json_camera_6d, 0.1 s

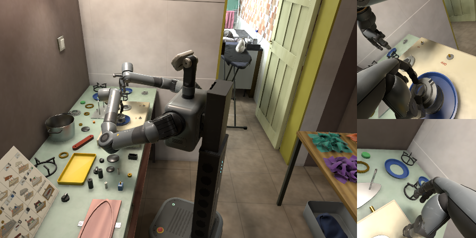R -399 -211 1902, -6 86 50, -36 -49 80, 66, tips 17 6 124, 27 88 125, 6 88 125, -13 40 66. L -387 -29 1704, 0 85 53, -19 52 -83, 15, tips 17 -24 108, 26 -66 110, 6 -45 63, -14 -43 56. Base. Camera 1762, 4 -87 -50
{"right": {"position": [-0.399, -0.211, 1.902], "rotation": [-0.933, 0.134, -0.335, -0.356, -0.487, 0.798], "gripper": 0.066, "thumb": [0.017, 0.006, 0.124], "index": [0.027, 0.088, 0.125], "middle": [0.006, 0.088, 0.125], "ring": [-0.013, 0.040, 0.066]}, "left": {"position": [-0.387, -0.029, 1.704], "rotation": [0.983, 0.098, -0.159, -0.186, 0.519, -0.834], "gripper": 0.015, "thumb": [0.017, -0.024, 0.108], "index": [0.026, -0.066, 0.110], "middle": [0.006, -0.045, 0.063], "ring": [-0.014, -0.043, 0.056]}, "base": [0.000, 0.000, 0.000]}

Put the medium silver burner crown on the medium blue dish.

{"right": {"position": [-0.399, -0.211, 1.902], "rotation": [-0.933, 0.134, -0.335, -0.356, -0.487, 0.798], "gripper": 0.066, "thumb": [0.017, 0.006, 0.124], "index": [0.028, 0.088, 0.125], "middle": [0.006, 0.088, 0.125], "ring": [-0.013, 0.040, 0.067]}, "left": {"position": [-0.387, -0.018, 1.710], "rotation": [0.984, 0.093, -0.155, -0.181, 0.520, -0.835], "gripper": 0.000, "thumb": [0.019, -0.034, 0.105], "index": [0.025, -0.057, 0.105], "middle": [0.006, -0.045, 0.063], "ring": [-0.014, -0.043, 0.056]}, "base": [0.000, 0.000, 0.000]}
